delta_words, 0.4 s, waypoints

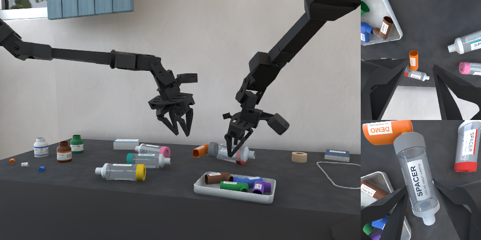R 154 190 817, -18 94 28, 47 -17 87, 42. L 5 133 812, 37 90 25, -66 6 75, 43. Camera 1060, 0 12 99, 100 -1 0

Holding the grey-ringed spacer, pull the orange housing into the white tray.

R left 36 up 13 near 30 tipnear 5 cw 13 tipleft 4 close 10 L right 0 tipaway 0
